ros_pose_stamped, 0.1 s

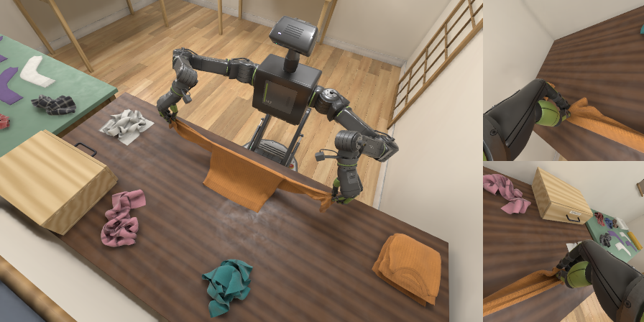R 483 -360 179, 0 0 -100, 71 -70 0, 0, tips 16 39 124, 22 53 126, 2 50 127, -13 47 122, -27 49 109. L 484 392 178, 0 0 -100, -72 -69 -1, 0, tips 15 -39 125, 22 -51 126, 8 -51 125, -13 -47 122, -28 -49 109. Base. Camera 955 217 886, -51 -23 -83, -48 88 5
right_pose: {position: {x: 0.4831, y: -0.3599, z: 0.1789}, orientation: {x: 0.922, y: 0.387, z: -0.001, w: 0.002}}
right_gripper: {position: 0.0000}
right_thumb: {thumb_x: 0.0155, thumb_y: 0.0387, thumb_z: 0.1243}
right_index: {index_x: 0.0218, index_y: 0.0530, index_z: 0.1263}
right_middle: {middle_x: 0.0023, middle_y: 0.0495, middle_z: 0.1268}
right_ring: {ring_x: -0.0127, ring_y: 0.0471, ring_z: 0.1221}
right_little: {little_x: -0.0272, little_y: 0.0486, little_z: 0.1093}
left_pose: {position: {x: 0.4843, y: 0.3922, z: 0.1777}, orientation: {x: -0.919, y: 0.394, z: -0.002, w: 0.002}}
left_gripper: {position: 0.0000}
left_thumb: {thumb_x: 0.0145, thumb_y: -0.0387, thumb_z: 0.1246}
left_index: {index_x: 0.0216, index_y: -0.0508, index_z: 0.1258}
left_middle: {middle_x: 0.0083, middle_y: -0.0513, middle_z: 0.1255}
left_ring: {ring_x: -0.0128, ring_y: -0.0474, ring_z: 0.1217}
left_little: {little_x: -0.0279, little_y: -0.0492, little_z: 0.1093}
base: {forward: 0.0000, left: 0.0000, turn_left: 0.000}

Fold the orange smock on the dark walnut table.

right_pose: {position: {x: 0.4562, y: -0.3599, z: 0.1881}, orientation: {x: 0.924, y: 0.382, z: -0.005, w: -0.002}}
right_thumb: {thumb_x: 0.0216, thumb_y: 0.0801, thumb_z: 0.0998}
right_index: {index_x: 0.0185, index_y: 0.0274, index_z: 0.1132}
right_middle: {middle_x: 0.0055, middle_y: 0.0350, middle_z: 0.1185}
right_ring: {ring_x: -0.0127, ring_y: 0.0474, ring_z: 0.1220}
right_little: {little_x: -0.0275, little_y: 0.0493, little_z: 0.1093}
left_pose: {position: {x: 0.4591, y: 0.3925, z: 0.1875}, orientation: {x: -0.921, y: 0.391, z: 0.000, w: 0.002}}
left_thumb: {thumb_x: 0.0211, thumb_y: -0.0818, thumb_z: 0.0991}
left_index: {index_x: 0.0184, index_y: -0.0255, index_z: 0.1126}
left_middle: {middle_x: 0.0046, middle_y: -0.0395, middle_z: 0.1191}
left_ring: {ring_x: -0.0128, ring_y: -0.0476, ring_z: 0.1217}
left_little: {little_x: -0.0278, little_y: -0.0494, little_z: 0.1093}
base: {forward: 0.0000, left: -0.0001, turn_left: 0.000}
